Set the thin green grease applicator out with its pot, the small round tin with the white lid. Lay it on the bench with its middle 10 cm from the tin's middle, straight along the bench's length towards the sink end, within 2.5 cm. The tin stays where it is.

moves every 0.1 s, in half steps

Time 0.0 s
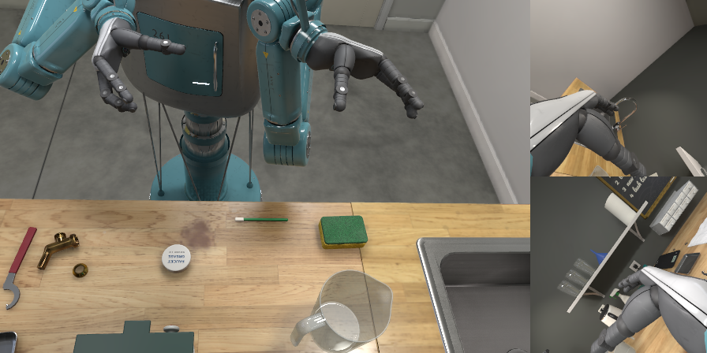C555 R471609369584492446447514416096t515488623i521606624m504606625e392659418 L550599351518504402403487481096t515512623i521394624m504394625e530665386

hold
Rm500498500
Ri498500500m500481499
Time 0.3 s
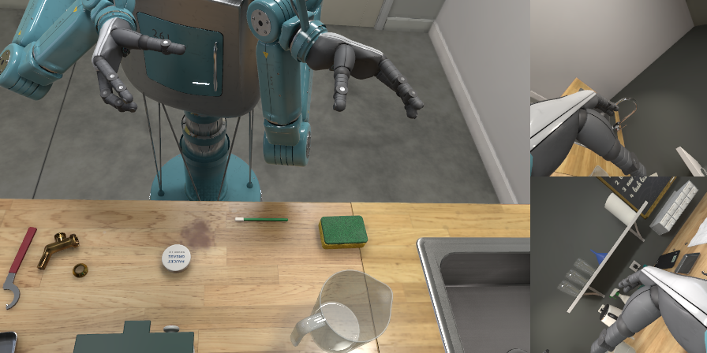C555 R471609369584492446447514416096t515488623i521606624m504605625e392659418 L550599351518504402403487481096t515512623i521394624m504394625e530665386

Ri496500500m500456485
Ri495500500m501444462
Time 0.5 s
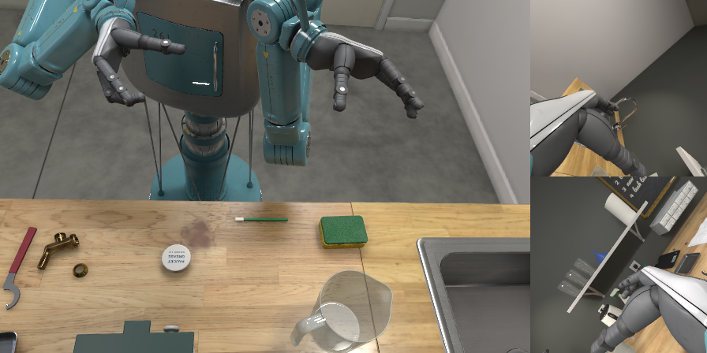C555 R471609369584492446447514416087t515488623i519605624m504575619e392659418 L550599351518504402403487481096t515512623i521394624m504394625e530665386

Ri496500500m502456456
Rm502480467
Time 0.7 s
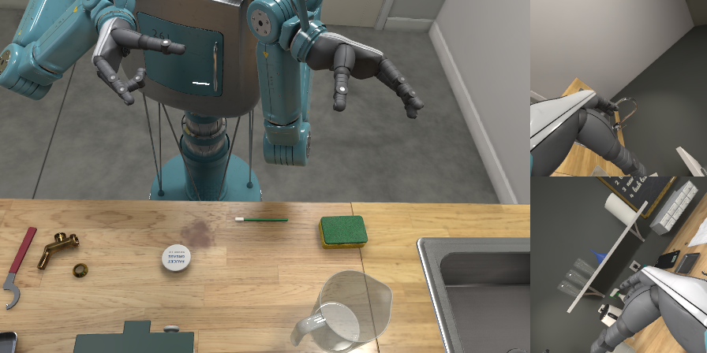C555 R471609369584492446447514416073t515488623i516605624m505546587e392659418 L550599351518504402403487481096t515512623i521394624m504394625e530665386

Rm501495485
Rm501498493
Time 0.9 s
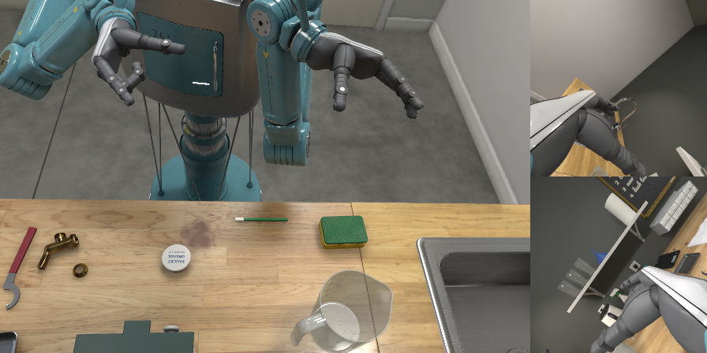C555 R471609369584492446447514416072t515488623i516605624m506544579e392659418 L550599351518504402403487481096t515512623i521394624m504394625e530665386

Ri499497501m500500495
R507506497500498502500t500506501i500489501
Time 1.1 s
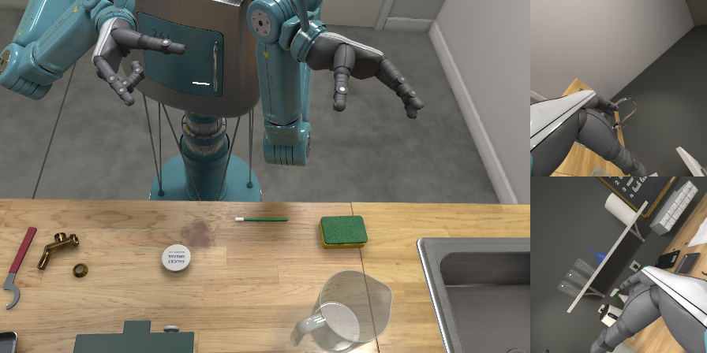C555 R471609369584492446448514416071t515488623i515604624m506543575e392659418 L550599351518504402403487481096t515512623i521394624m504394625e530665386

R516516493501496506500t500511502i500484500
R531536486501492515500t500512501i500487497
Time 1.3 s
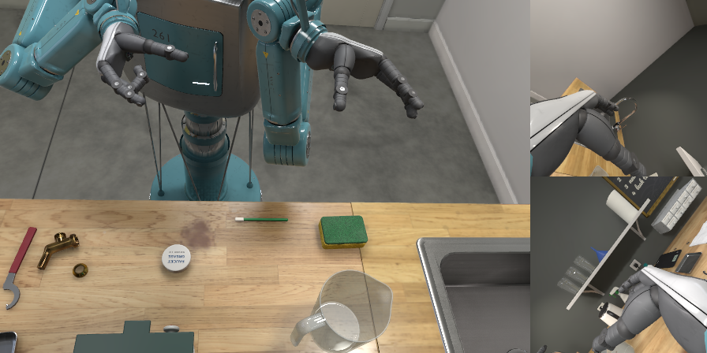C555 R473611368585495448449512415058t515495625i515592625m506544574e392660418 L550599351518504402403487481096t515512623i521394624m504394625e530665386

R549558479502486523500t500511500i500489490
R560574475503484527500t500510494i501488483e502498498
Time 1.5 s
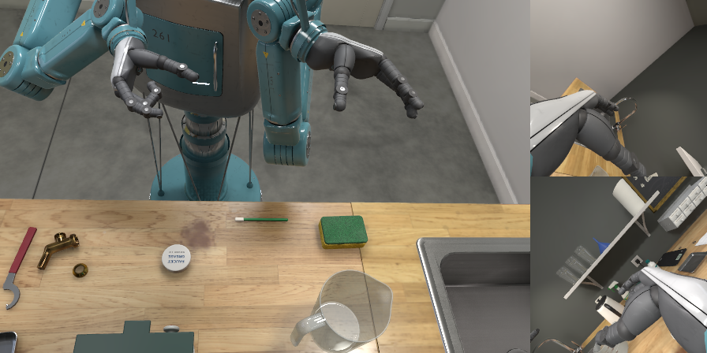C555 R479619366588503453453508412048t515502624i515585619m506544574e393660418 L550599351518504402403487481096t515512623i521394624m504394625e530665386

R562580478504482529500t500511488i501489486e503494495
R559582481504482529500t500512483i501490492e507494493
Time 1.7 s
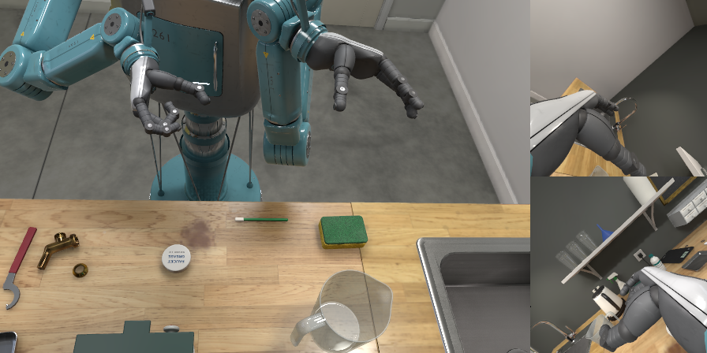C555 R486628364590514459458504409036t516510617i516577609m506544574e393660418 L550599351518504402403487481096t515512623i521394624m504394625e530665386

R556584483502482529500t501510486i501490498e510494492
R556584485502482529500t501511492i501489500e514492491
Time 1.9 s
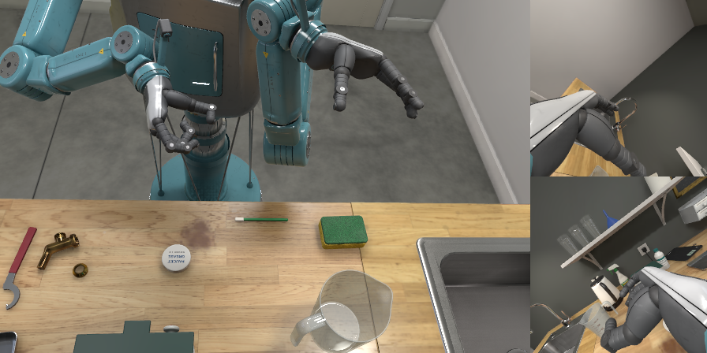C555 R492638362591524465464501407026t516516608i517571608m506544574e394659417 L550599351518504402403487481096t515512623i521394624m504394625e530665386

R554586486502482529500t501510497i501495500e518492489
R551588488502482529500t501511499i500495500e521492488
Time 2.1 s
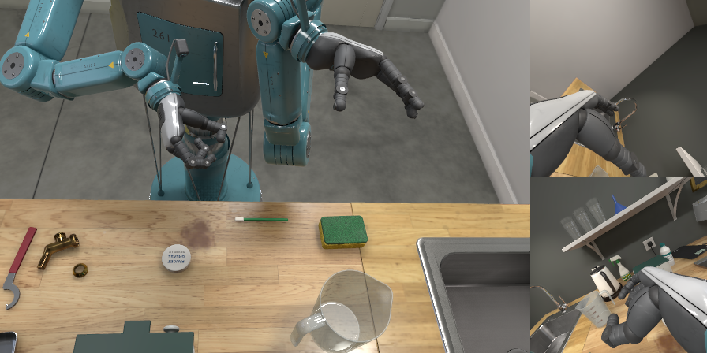C555 R498647361590534471470498405018t517522607i517567608m506544574e396658416 L550599351518504402403487481096t515512623i521394624m504394625e530665386

R549590489502482529500t500505500i500499499e525490487
R547590489504482529500t500501499i501493497m500500498
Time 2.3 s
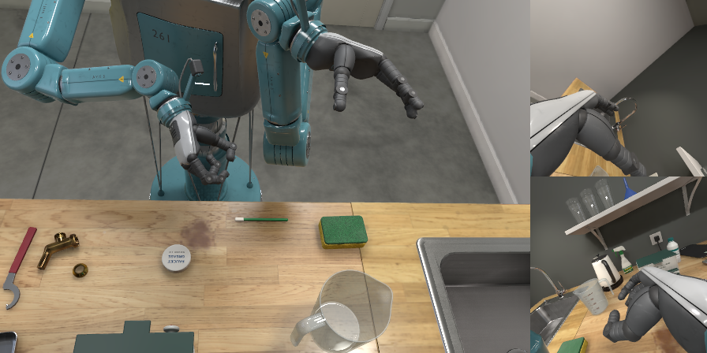C555 R503658360587544478477496403013t517527607i517566608m506544574e399658414 L550599351518505402403487481096t515512623i521394624m504394625e530665385

R545590491504482529500t500497500i500498500m500499500
R542592494502484531500t500502500m500500501e535488487
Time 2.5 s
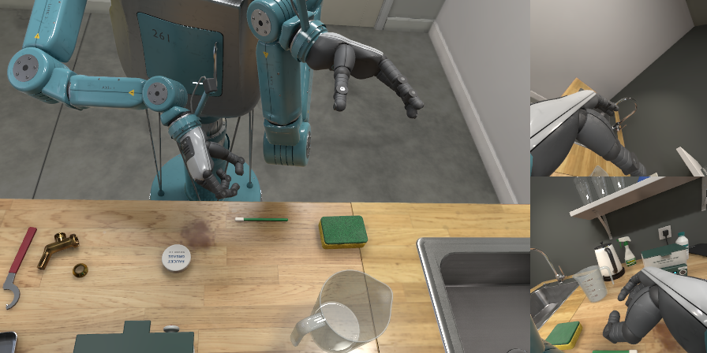C555 R508668359583553484484496401013t517525606i518563607m506543573e402657413 L550599351518504402403487481096t515512623i521394624m504394625e530665386

R540594496502484529500m500500501e540486485
R540594496502482529500t501504500i500501500
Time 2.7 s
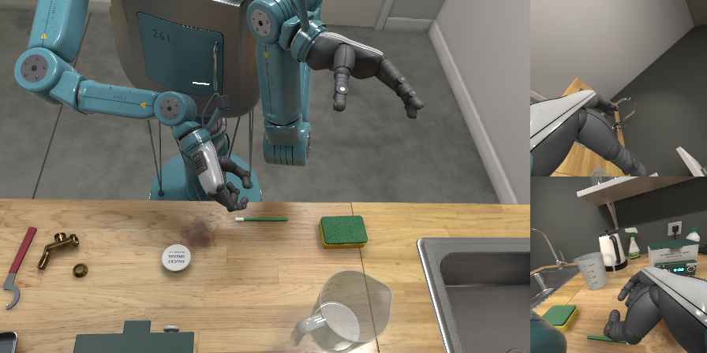C555 R512679359578562489491495401011t517528606i518564608m506543574e407655412 L550599351518504402403487481096t515512623i521394624m504394625e530665386

R537596497502482529500t501504498i501495498m500500499
R531586498503484527500t500502500i500501500m500501500
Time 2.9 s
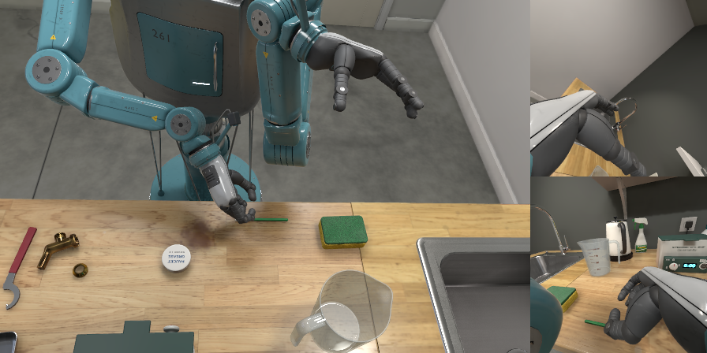C555 R516689359571570495498495400008t518530606i518562607m506543574e412655411 L550599351518505402403487481096t515512623i521394624m504394625e530665386

R523572498502488521500t500501500i500501500m500500501
R515550499501492515500m500500501e533510507
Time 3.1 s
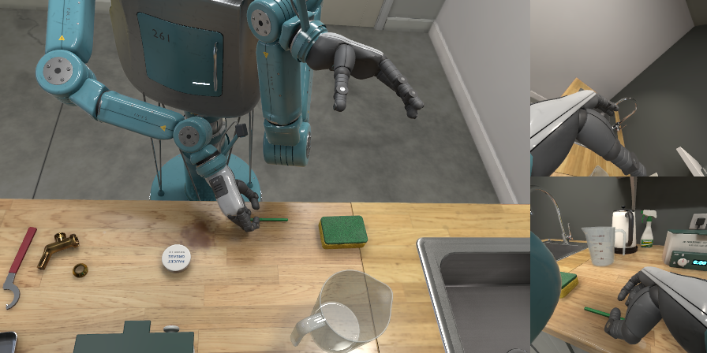C555 R518697359566575498502496400009t517530606i518564608m506544574e417655411 L550599351518505402403487481096t515512623i521394624m504394625e530665386

R508532500502494511500e521510506
R506516501
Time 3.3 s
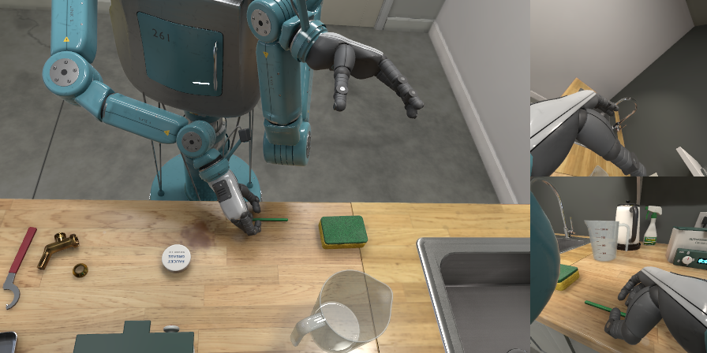C555 R519699359563577500505497400009t517530606i518564608m506544575e419656411 L550599351518504402403487481096t515512623i521394624m504394625e530665386

R502506500500500502500
R500500500
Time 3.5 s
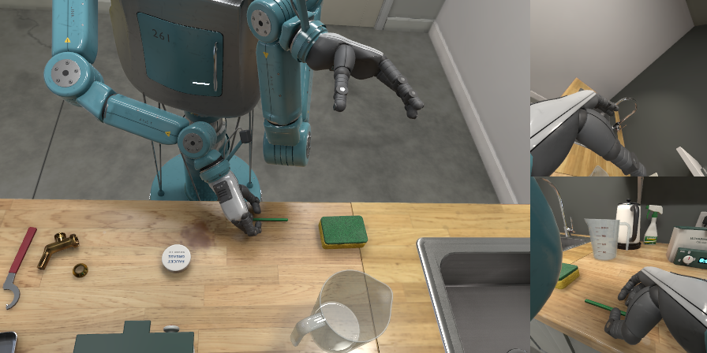C555 R519700359563578500504496400009t517530606i518564608m506544575e420656412 L550599351518504402403487481096t515512623i521394624m504394625e530665386

hold
hold
R500502498
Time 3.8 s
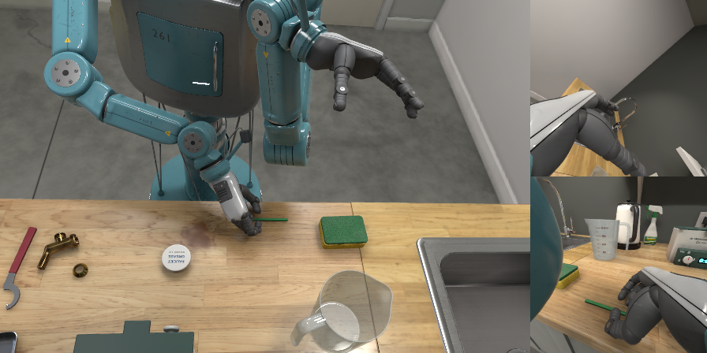C555 R519700359563578500504496400009t517530606i518564608m506544575e420656412 L550599351518504402403487481096t515512623i521394624m504394625e530665386

R502506498
R502510498
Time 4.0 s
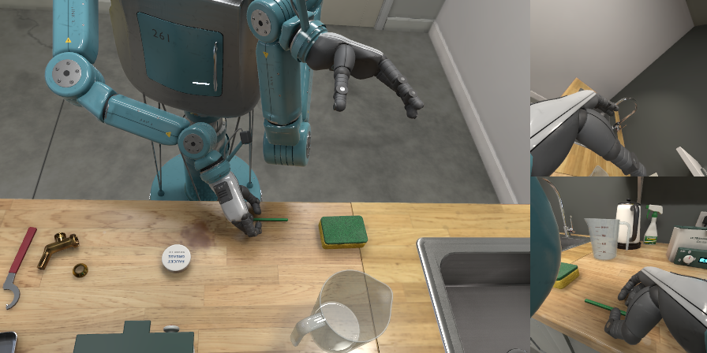C555 R519701359563578500504496400009t517530606i518564608m506544575e420657412 L550599351518504402403487481096t515512623i521394624m504394625e530665386

R502510498
R502510500
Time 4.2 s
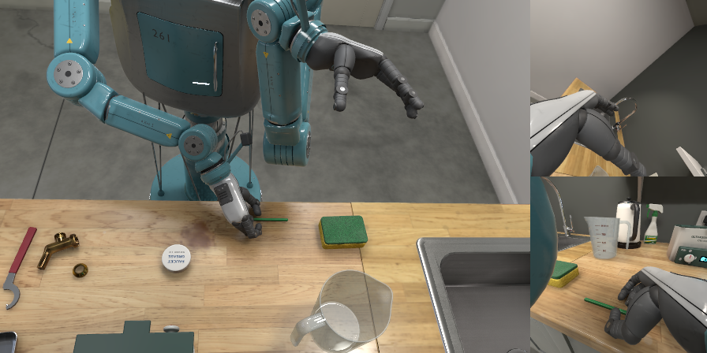C555 R519702359563578500504496400009t517530606i518564608m506544575e421657412 L550599351518504402403487481096t515512623i521394624m504394625e530665386

R500510500
R500510500
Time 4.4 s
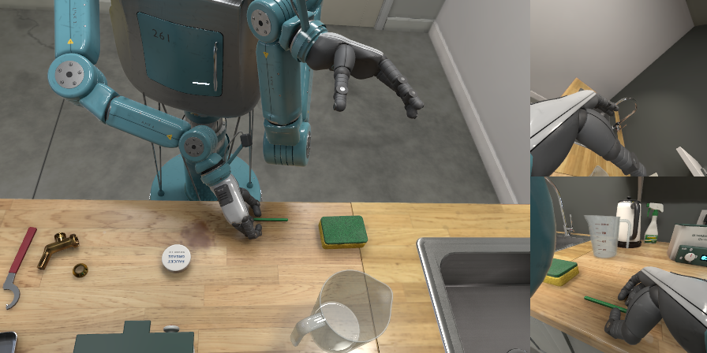C555 R519703359563577500504496400009t518530606i518564608m506544575e421658412 L550599351518504402403487481096t515512623i521394624m504394625e530665386

R500510500
R500500500
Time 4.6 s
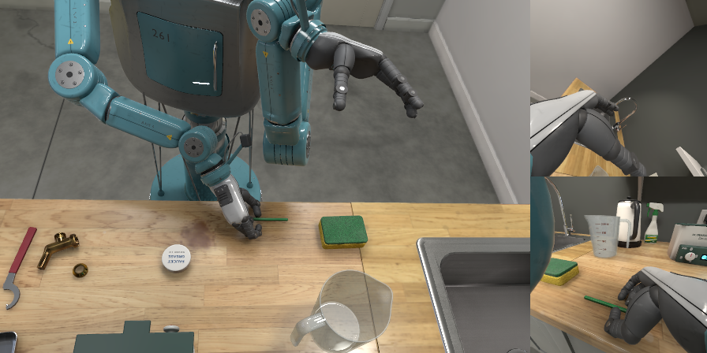C555 R519703359563577500505496400008t518531605i518564608m506544575e421658413 L550599351518504402403487481096t515512623i521394624m504394625e530665386

Rt499499501
R500498498
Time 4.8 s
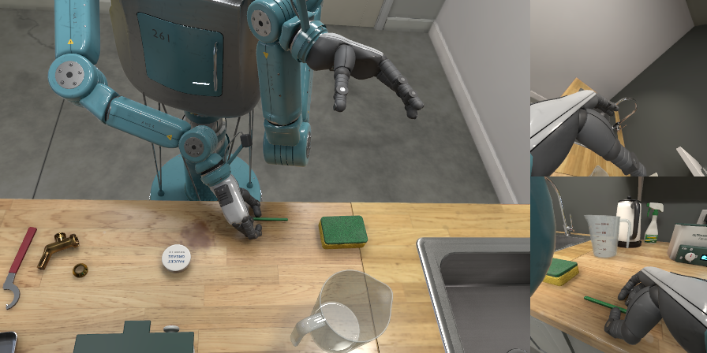C555 R519703359563578500504496400009t518530606i518564608m506544575e421658412 L550599351518504402403487481096t515512623i521394624m504394625e530665386

Rt499499501
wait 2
Rt500504500i500496500
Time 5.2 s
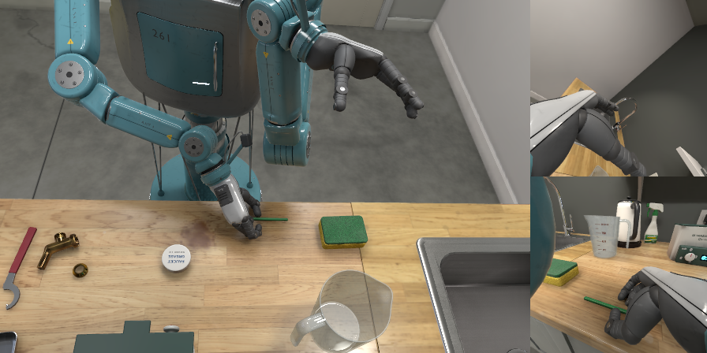C555 R519702359563578500504496400009t517530606i518564608m506544575e421658412 L550599351518504402403487481096t515512623i521394624m504394625e530665386

Rt500505500i500495500
R500502500
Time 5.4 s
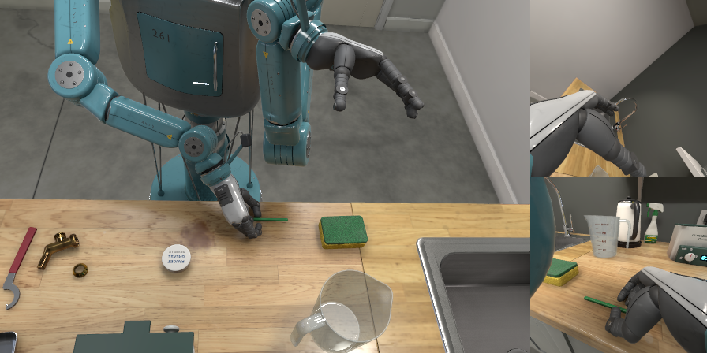C555 R519702359563578500504496400004t518533606i518561608m506543575e421658412 L550599351518504402403487481096t515512623i521394624m504394625e530665386

Ri500495500
Ri501495500
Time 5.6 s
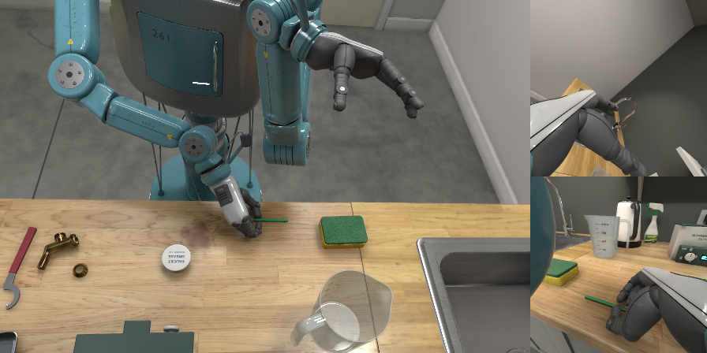C555 R519702359563577500504496400002t518534606i518559608m506543574e421658412 L550599351518504402403487481096t515512623i521394624m504394625e530665386

Rt500501500i501495500
Rt500502500i501495500
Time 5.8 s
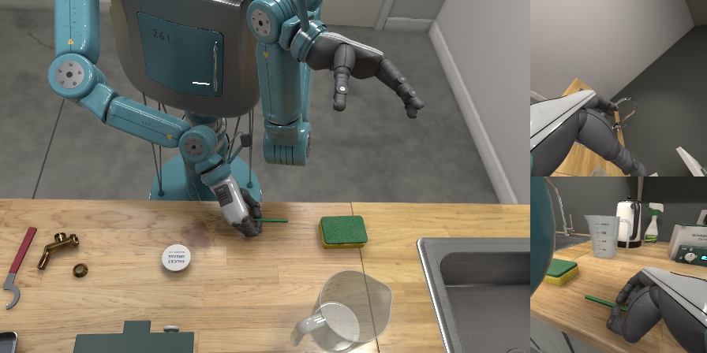C555 R519702359563578500504496400000t518535606i519556608m506543574e421658412 L550599351518504402403487481096t515512623i521394624m504394625e530665386

Rt500503500i501495500
Rt500499500i500500499
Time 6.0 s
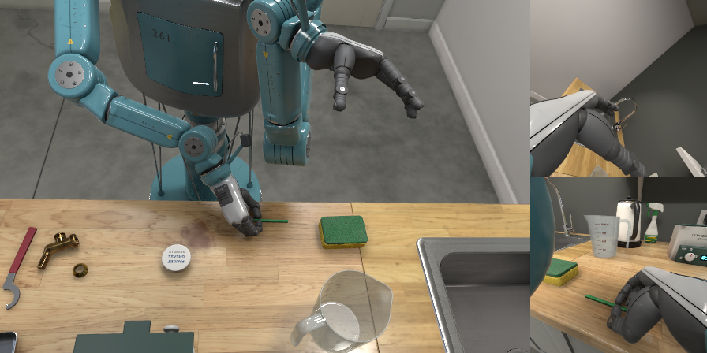C555 R519702359563578500504496400000t518536607i519553608m506543575e421658412 L550599351518504402403487481096t515512623i521394624m504394625e530665386

Rt500501498i500499498m500500498
R500500500t500502498i500498498m500500497
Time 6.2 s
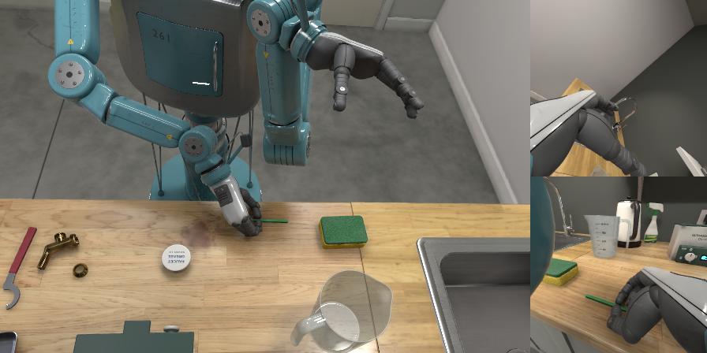C555 R519703359563578500504496400000t518535606i519554607m506544574e421658412 L550599351518504402403487481096t515512623i521394624m504394625e530665386

R500496500m500500497
R500490500t500501500i500498500m500500497
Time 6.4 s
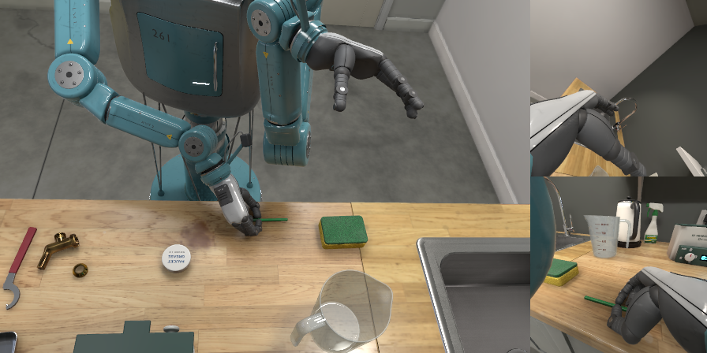C555 R519702359563578500504496400000t518536606i519553607m506544572e421658412 L550599351518504402403487481096t515512623i521394624m504394625e530665386

R500482500t500502500m500500497
R498474498m500500497
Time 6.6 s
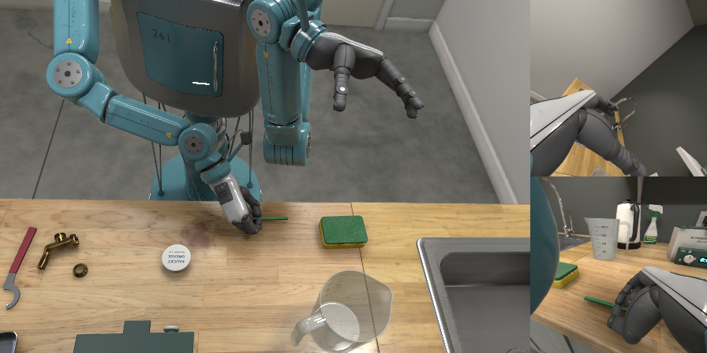C555 R519700359563577500504496400000t518536606i519553607m506544570e420657412 L550599351518504402403487481096t515512623i521394624m504394625e530665386

R496466497i500498499m500500497
R495464497
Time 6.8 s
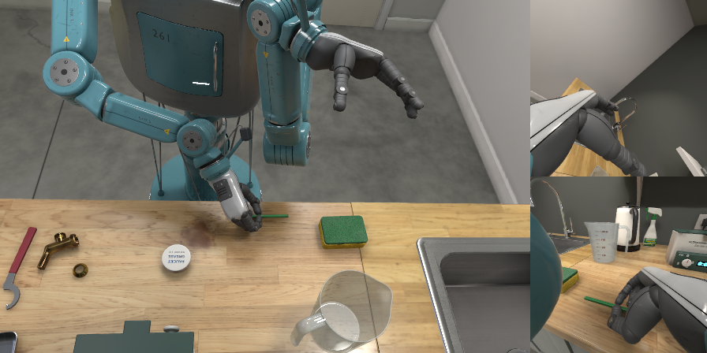C555 R519696358563577500504496400000t518536606i519553608m506544568e420656411 L550599351518504402403487481096t515512623i521394624m504394625e530665386

R493468496
R491478494
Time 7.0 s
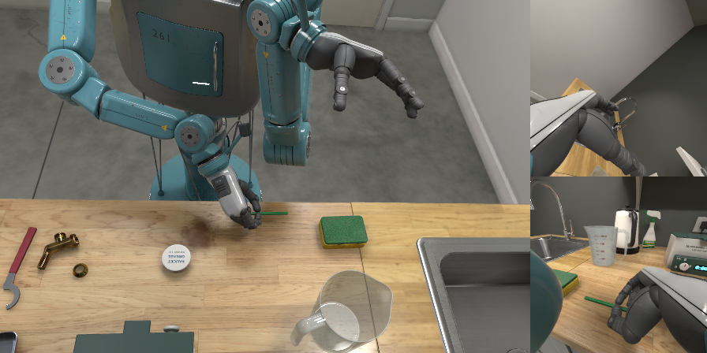C555 R518693358563577500504496400000t518536606i519553608m506544568e419654410 L550599351518504402403487481096t515512623i521394624m504394625e530665386

R495488497
hold
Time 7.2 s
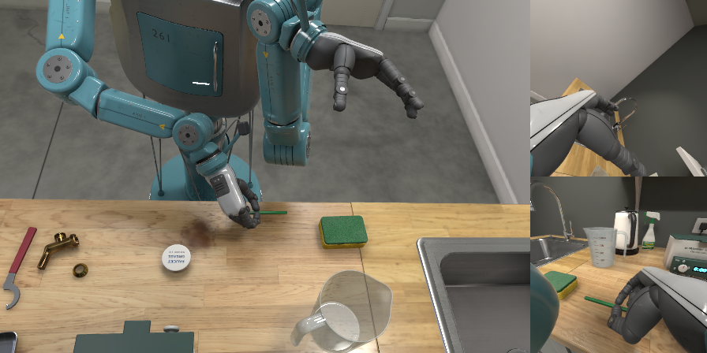C555 R517692358563578500504496400000t518536606i519553608m506544567e418653410 L550599351518504402403487481096t515512623i521394624m504394625e530665386

hold
R489500496e489490496
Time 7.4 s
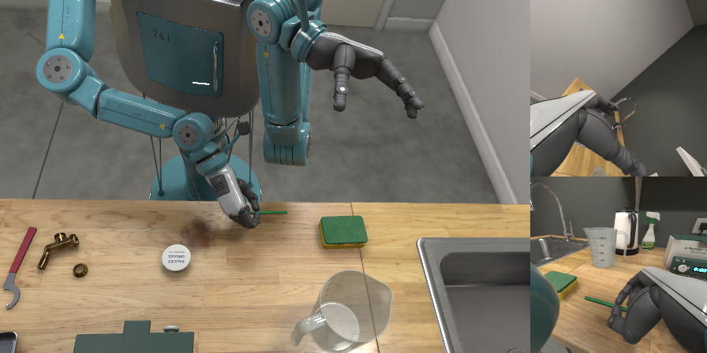C555 R517692358563577500504496400000t518536606i519553608m506544567e418653410 L550599351518504402403487481096t515512623i521394624m504394625e530665386

R474500489e479488494
R455500469
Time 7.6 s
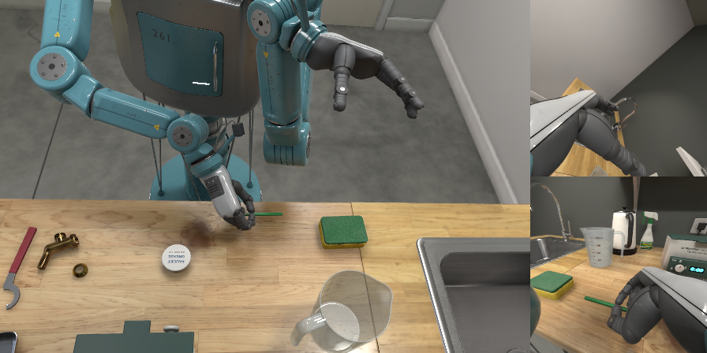C555 R513692356563578500504496400000t518536606i519553608m506544567e415652409 L550599351518504402403487481096t515512623i521394624m504394625e530665386

R444502444502502500500
R447508428
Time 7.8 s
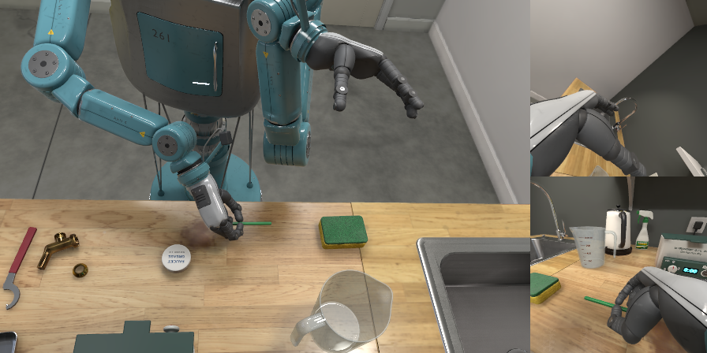C555 R507692349563578500503497400000t518536606i519553608m506544567e412650409 L550599351518504402403487481096t515512623i521394624m504394625e530665386

R458518424500502500500
R471532433
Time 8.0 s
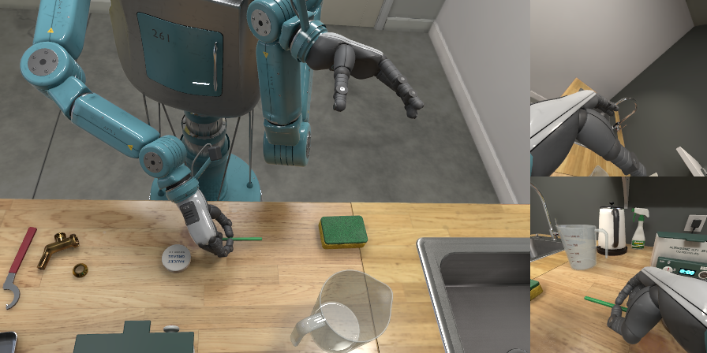C555 R503695341563578500503497400000t518536606i519553608m506544567e413649408 L550599351518504402403487481096t515512623i521394624m504394625e530665386

R482540447500502500500t500503499i500497499
R490534469i501496498m500500499
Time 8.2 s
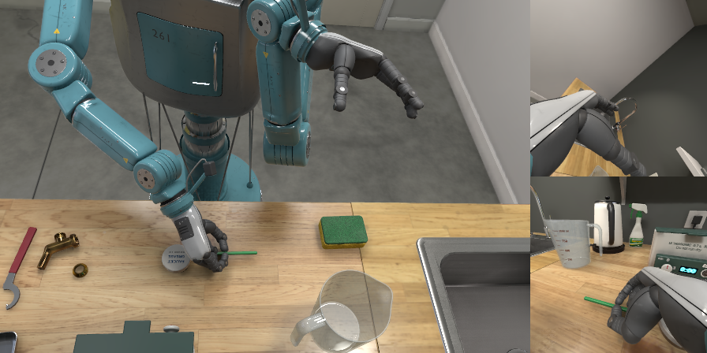C555 R501699336563578500502497400000t518536606i519553608m506544567e416649408 L550599351518504402403487481096t515512623i521394624m504394625e530665386

R496526487t501504499m500501498
R498518498t501502499i501497498
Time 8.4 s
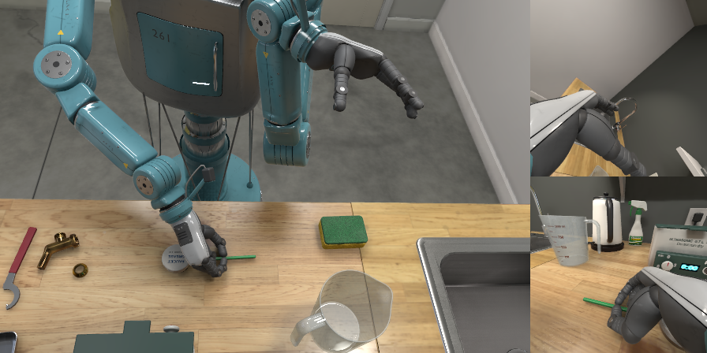C555 R501701335563578499502497400000t518536606i519553608m506544566e418650408 L550599351518504402403487481096t515512623i521394624m504394625e530665386

R500512500
hold
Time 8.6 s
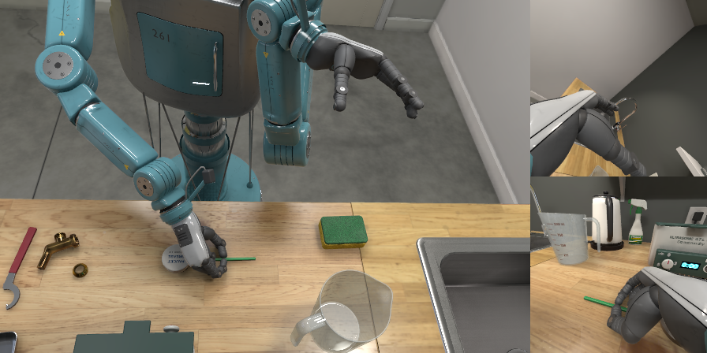C555 R501702335563578499502497400000t518536606i520553608m506545566e418650409 L550599351518504402403487481096t515512623i521394624m504394625e530665386

Rm500499501
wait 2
Rt500501499i500499499
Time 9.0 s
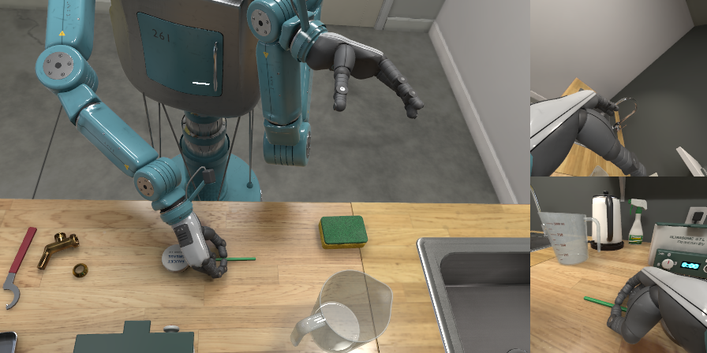C555 R501702335563578499502497400000t518536606i520553608m506544566e419651409 L550599351518504402403487481096t515512623i521394624m504394625e530665386

R500498500t500500501i500499500m500501499e499492496
Rt500499500i500501500
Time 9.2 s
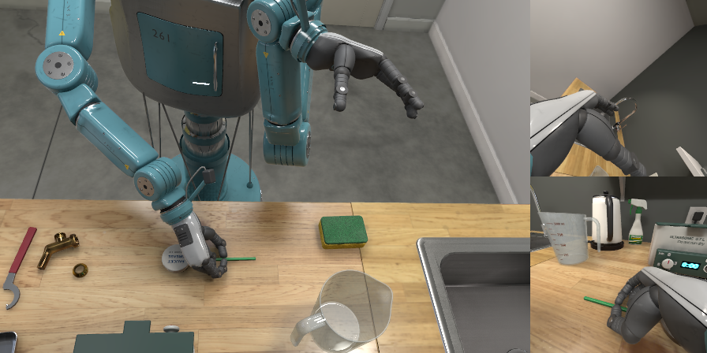C555 R501702335563578499502497400000t518536606i519553608m506544566e418650408 L550599351518504402403487481096t515512623i521394624m504394625e530665386

R500494500t500498500i500502500
R500484500t500497500i500503500
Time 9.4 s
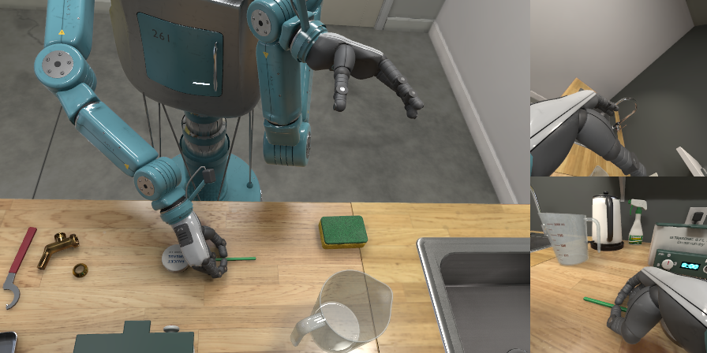C555 R501702335563578499502497400000t518535607i519553608m506545566e418649408 L550599351518504402403487481096t515512623i521394624m504394625e530665385

R500468502498500500500t500495500i499507500m500499502
R497438505493500496500t499491500i498512500m500499505
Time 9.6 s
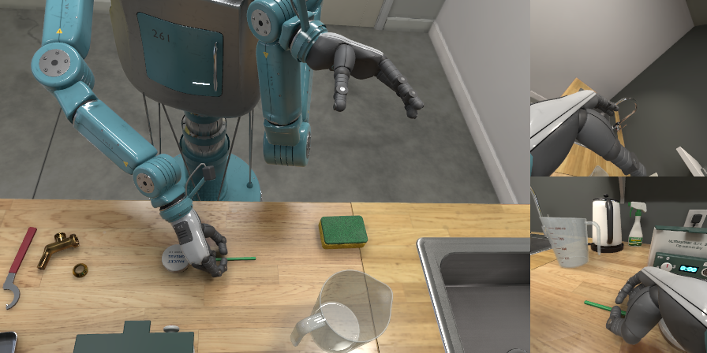C555 R501699335563578499502497400003t518533607i519556608m506544566e417648408 L550599351518504402403487481096t515512623i521394624m504394625e530665385

R494412511489500494500t499487501i498516500m500500506
R488402520487500493500t497487501i498516500m500500506e441478498
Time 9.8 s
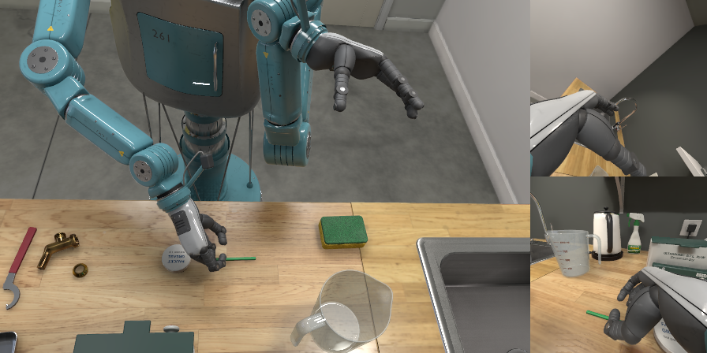C555 R501689336565576495502492400013t517526607i518565608m506544570e412647407 L550599351518504402403487481096t515512623i521394624m504394625e530665385

R484408527487500493500t499492500e443480501
R487432526491500494500i499505500e455488503
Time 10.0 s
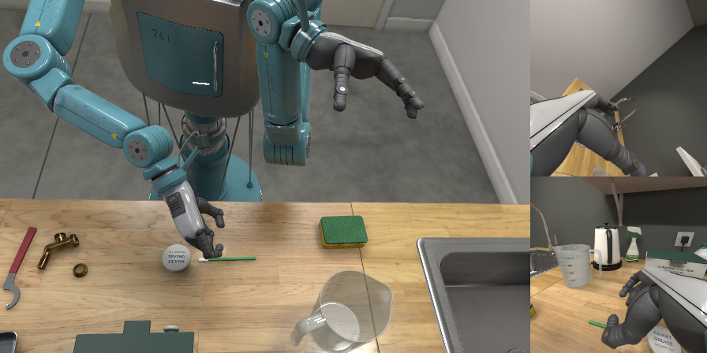C555 R499679339566574491501487401025t516519607i517574608m506544573e405644407 L550599351518504402403487481096t515512623i521394624m504394625e530665386

R490462520495500495500m500500501e471496504
R494484511e485498503
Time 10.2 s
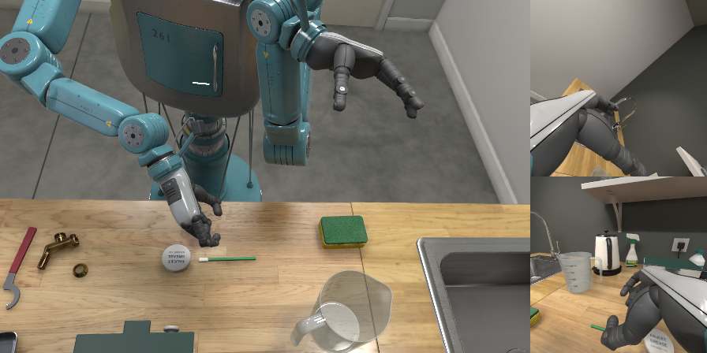C555 R498674341568573490501485401026t516518607i516575608m506544573e402644408 L550599351518504402403487481096t515512623i521394624m504394625e530665386

Re494500501
hold
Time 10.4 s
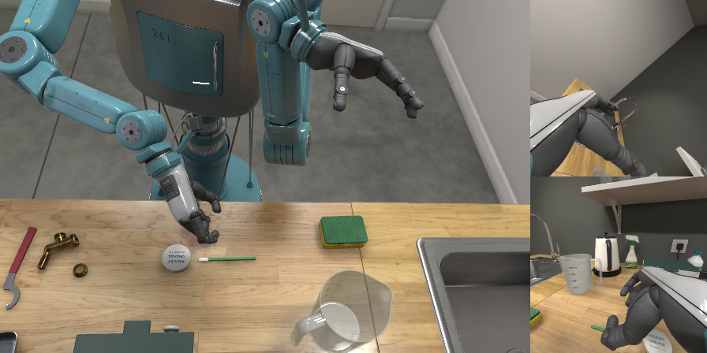C555 R498674342568572489501485401026t516518607i516575608m506544574e401644408 L550599351518504402403487481096t515512623i521394624m504394625e530665386

hold
hold
